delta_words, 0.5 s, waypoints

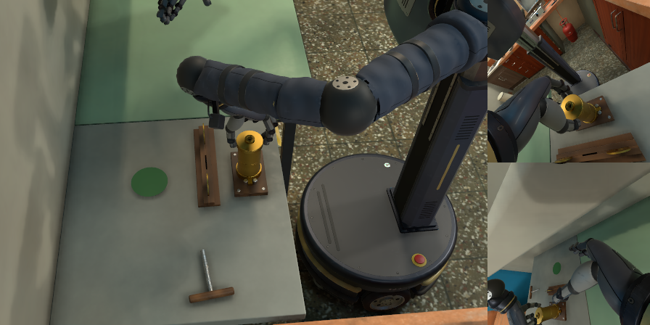R -127 804 1088, 3 29 -96, -92 38 8, 96, tips 15 -12 123, 21 106 124, 4 106 125, -13 107 122, -28 104 102. L 25 934 804, 1 100 0, -97 1 -23, 55, tips 15 -11 125, 24 -81 126, 6 -80 126, -10 -42 56, -22 -42 51. Camera 1057, 1 78 62, 100 -1 0

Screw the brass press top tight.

R right 0 L right 1 ccw 55 open 9t500504500i500495500m500494500r500502506l500502505
